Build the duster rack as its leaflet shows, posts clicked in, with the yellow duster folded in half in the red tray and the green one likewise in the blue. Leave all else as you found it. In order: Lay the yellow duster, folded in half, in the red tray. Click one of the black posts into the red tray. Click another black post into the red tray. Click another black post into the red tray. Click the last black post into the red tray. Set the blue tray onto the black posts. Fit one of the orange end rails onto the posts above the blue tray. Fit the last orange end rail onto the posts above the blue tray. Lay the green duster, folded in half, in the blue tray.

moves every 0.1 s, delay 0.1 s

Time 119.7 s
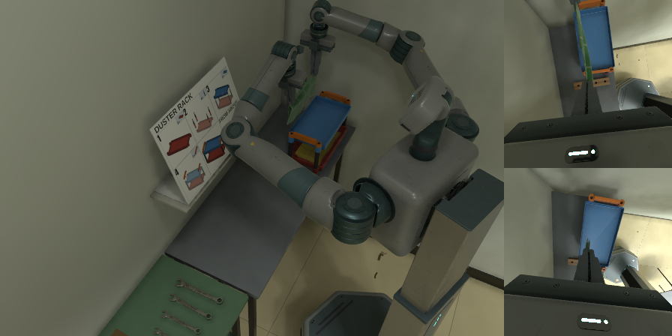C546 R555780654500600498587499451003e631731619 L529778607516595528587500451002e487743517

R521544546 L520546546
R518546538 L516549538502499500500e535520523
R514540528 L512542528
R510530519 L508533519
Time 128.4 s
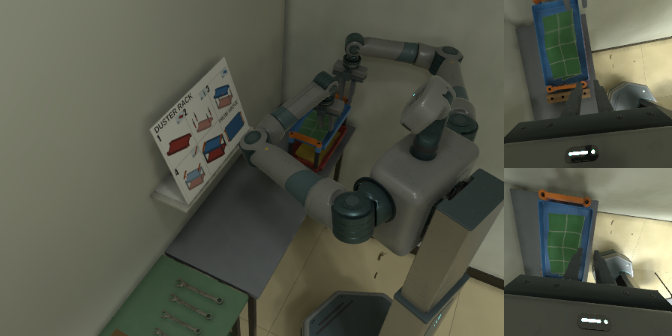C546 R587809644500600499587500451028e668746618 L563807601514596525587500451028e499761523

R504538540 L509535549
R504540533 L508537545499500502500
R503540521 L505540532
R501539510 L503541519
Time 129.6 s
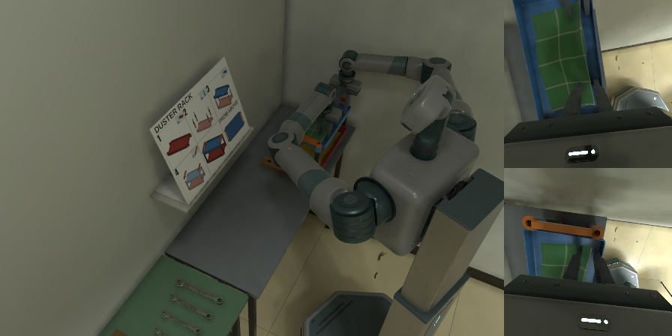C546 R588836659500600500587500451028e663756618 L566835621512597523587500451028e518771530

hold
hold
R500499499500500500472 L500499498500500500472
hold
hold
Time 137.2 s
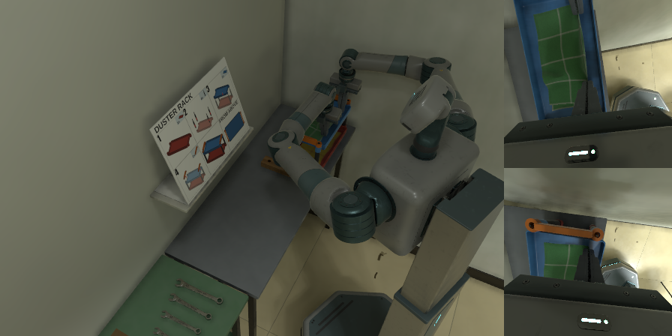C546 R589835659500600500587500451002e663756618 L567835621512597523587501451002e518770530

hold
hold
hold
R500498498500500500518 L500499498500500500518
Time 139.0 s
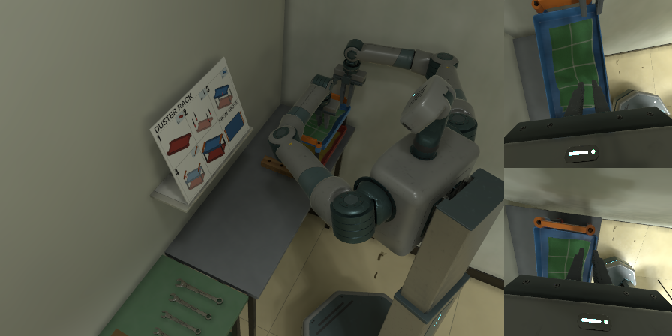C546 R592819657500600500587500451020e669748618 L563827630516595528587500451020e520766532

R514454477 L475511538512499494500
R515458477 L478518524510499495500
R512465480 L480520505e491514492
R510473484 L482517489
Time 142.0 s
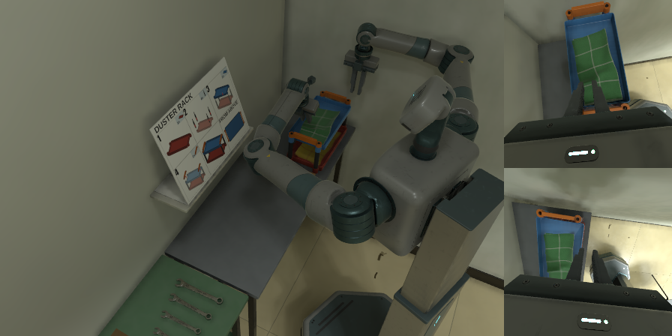C546 R598800647500600500587500451038e677742616 L547818625522589541587500451035e497768519

R489488473500500500540 L506459459497500502540e479480490
R487486468500500500538 L509460445497500502540e475483486
R486485466 L511464436497500502500
R486485465 L513469430496501502500
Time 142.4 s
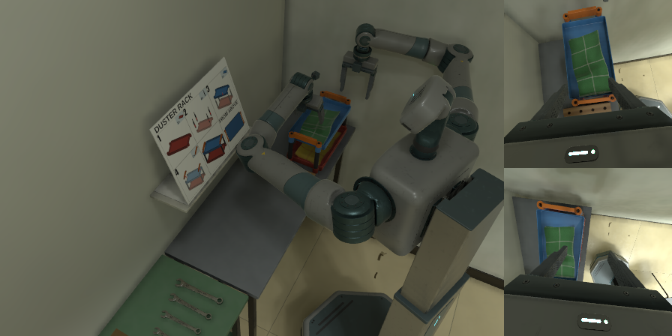C546 R594797639500600500587500451100e676741616 L549806613520590539588501452100e489762515

R486485465 L514470429496501501500
R487486467 L514472430495501501500
R488487470 L512474435496500501500
R491489476e491493502 L510478445496500501500
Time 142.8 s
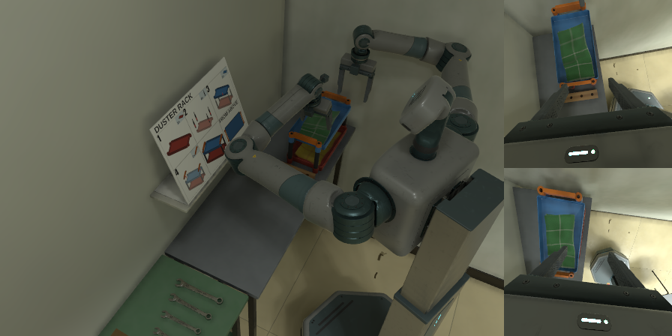C546 R590792629500600500587500451100e673740617 L553796591519591536587501451100e482758509

R493492482 L508483458497500501500
R496495488 L505490474
hold
L501498494
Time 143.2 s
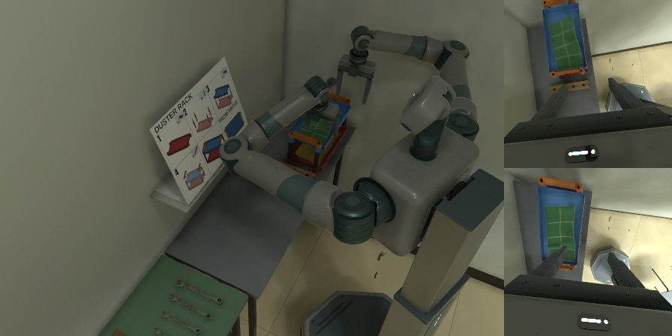C546 R588790624500600500587500451100e672738618 L555791579518593533587501452100e480756508

hold
hold
hold
hold
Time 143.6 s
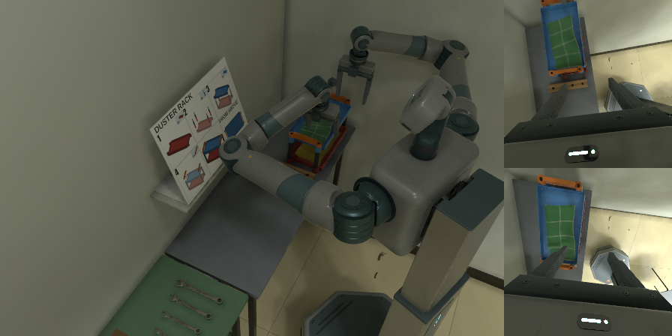C546 R588790623500600500587500451100e672738618 L556791578518593533587500451100e479756508

hold
L500499499
hold
hold
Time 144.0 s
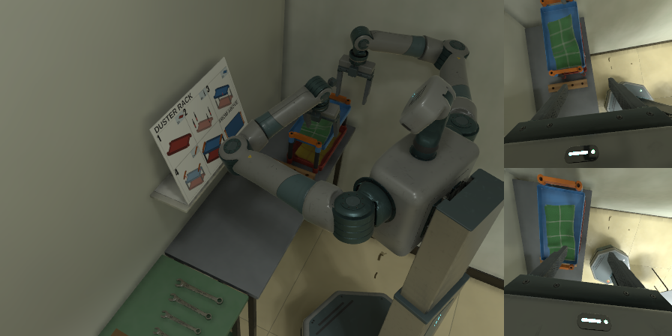C546 R588790623500600500587500451100e672738618 L556791578518593533587500451100e480756508

hold
hold
hold
hold
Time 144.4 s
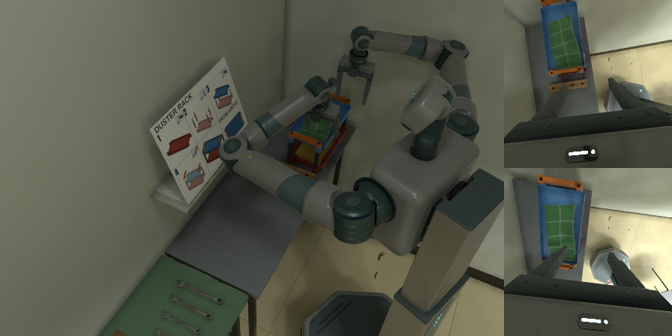C546 R588790623500600500587500451100e672738618 L556791579518593533587500451100e480756508

done
